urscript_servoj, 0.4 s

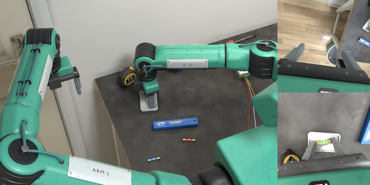R joints 80 -8 -87 57 -101 88 -22, 638 151 820, 0 -1 -100, -100 5 0, 49. L joints -24 124 28 98 120 -86 22, 534 457 1087, 0 0 -100, 0 -100 0, 110. Torso joints 555. Camera -367 482 2074, 63 -18 -75, -35 -94 -6
servoj([1.3973, -0.1404, -1.5255, 0.9872, -1.7587, 1.5386, -0.3927]) # right
rq_move(142) # right
servoj([-0.4240, 2.1559, 0.4924, 1.7145, 2.0923, -1.4933, 0.3900]) # left
rq_move(0) # left
set_torso([0.555])

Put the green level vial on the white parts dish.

servoj([1.4202, -0.1371, -1.5132, 0.9981, -1.7447, 1.5604, -0.3869]) # right
